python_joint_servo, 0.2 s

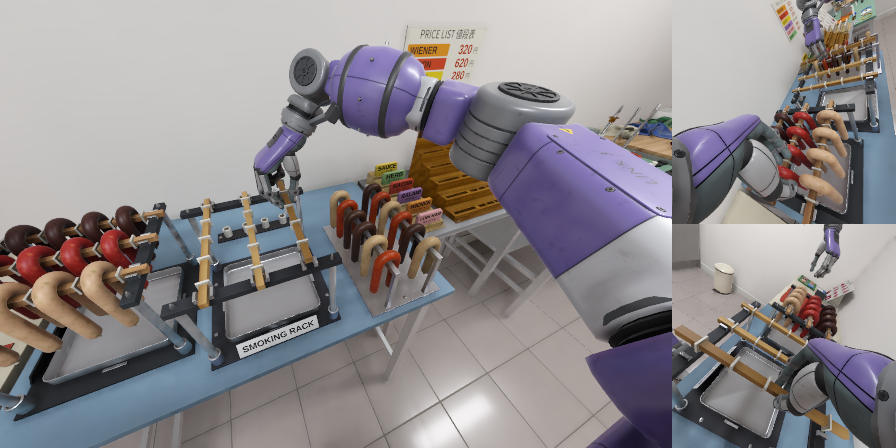R joints 125 29 -90 67 121 -78 -52, 569 -79 1050, -5 -10 -99, 0 100 -10, 8, tips 14 36 125, 24 59 125, 6 58 125, -10 43 56. L joints 129 75 -81 80 112 -81 -37, 508 404 1118, 0 0 -100, -71 71 0, 30, tips 15 -24 125, 24 -69 125, 6 -69 125, -10 -40 66. Torso joints 420. Base. Camera 169 -31 1311, 71 -28 -64, -37 -93 0
right.servo_j([2.174, 0.509, -1.572, 1.174, 2.112, -1.370, -0.901])
right.gripper.move(0.008)
right.move_thumb(0.014, 0.036, 0.125)
right.move_index(0.024, 0.059, 0.125)
right.move_middle(0.006, 0.058, 0.125)
right.move_ring(-0.010, 0.043, 0.056)
left.servo_j([2.254, 1.304, -1.416, 1.401, 1.961, -1.421, -0.639])
left.gripper.move(0.030)
left.move_thumb(0.015, -0.024, 0.125)
left.move_index(0.024, -0.069, 0.125)
left.move_middle(0.006, -0.069, 0.125)
left.move_ring(-0.010, -0.040, 0.066)
torso.move(0.420)
base.move(0.000, 0.000, 0.000)

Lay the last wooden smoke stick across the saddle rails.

right.servo_j([2.161, 0.501, -1.568, 1.163, 2.112, -1.378, -0.930])
right.gripper.move(0.000)
right.move_thumb(0.015, 0.045, 0.122)
right.move_index(0.023, 0.056, 0.124)
right.move_middle(0.006, 0.053, 0.123)
left.servo_j([2.254, 1.305, -1.416, 1.401, 1.962, -1.421, -0.639])
